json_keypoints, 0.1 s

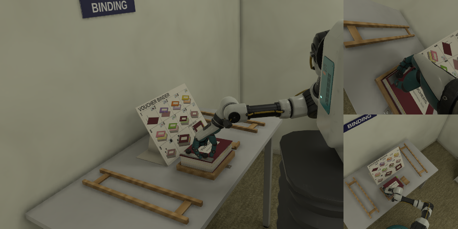R 398 -406 94, -1 -1 -100, 99 16 -1, 30, tips 14 25 124, 24 70 126, 6 69 125, -10 40 65, -22 39 57. Base. Camera 235 659 696, 25 -90 -36, -97 -23 -9
{"arm": {"points": [398.8, -405.5, 214.3, 373.3, -410.4, 94.5, 422.5, -402.3, 94.1], "thumb": [14.5, 24.8, 123.9], "index": [23.8, 69.9, 125.5], "middle": [5.8, 69.4, 125.0], "ring": [-9.9, 40.1, 65.4], "little": [-21.8, 39.3, 57.3]}, "base": [0.0, 0.0, 0.000]}

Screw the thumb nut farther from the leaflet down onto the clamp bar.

{"arm": {"points": [400.3, -407.5, 215.0, 377.2, -420.0, 95.3, 420.8, -395.5, 94.8], "thumb": [14.6, 24.6, 123.9], "middle": [5.8, 68.9, 124.9], "ring": [-10.0, 40.1, 65.5], "little": [-21.2, 39.3, 58.1]}, "base": [0.1, -0.1, 0.000]}
